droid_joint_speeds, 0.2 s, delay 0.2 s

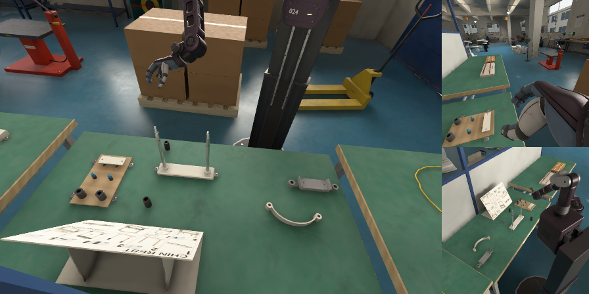R joints 94 42 -136 83 -139 68 4, 599 -379 352, 66 -11 -74, -16 -99 0, 42, tips 12 12 104, 20 67 106, 5 66 105, -8 34 55, -18 32 50. Torso joints 880. Base. Camera 1096 137 741, -62 -28 -73, -46 88 6

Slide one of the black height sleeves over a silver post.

[0.00, 0.01, 0.00, -0.01, 0.00, -0.01, 0.00, 0.48, 0.000, 0.000, 0.000, 0.000, 0.000, 0.000, 0.000, 0.000, 0.000, 0.000, 0.000, 0.000, 0.000, 0.000, 0.000, 0.000, -0.028, 0.039, -0.05]
